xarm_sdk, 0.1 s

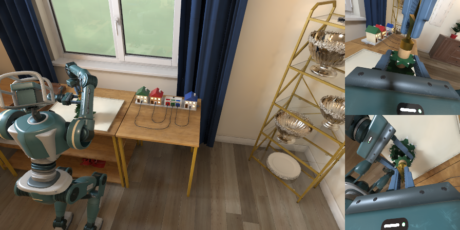R 481 26 260, 0 0 -100, 90 -43 0, 12. L 481 27 193, 16 -98 -8, -99 -16 1, 58. Base. Camera -747 -815 1147, 77 8 -63, 14 -99 4
right.set_servo_cartesian([481.0, 26.4, 260.0, 179.9, 0.1, 64.8])
right.set_gripper_position(92)
left.set_servo_cartesian([481.4, 26.7, 192.5, 173.5, -85.5, -74.2])
left.set_gripper_position(446)
base.move(0.0, 0.0, 0.0)

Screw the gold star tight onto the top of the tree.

right.set_servo_cartesian([481.1, 26.5, 260.6, 179.8, 0.4, 69.0])
right.set_gripper_position(395)
left.set_servo_cartesian([481.7, 26.5, 189.7, 173.4, -85.3, -73.9])
left.set_gripper_position(356)
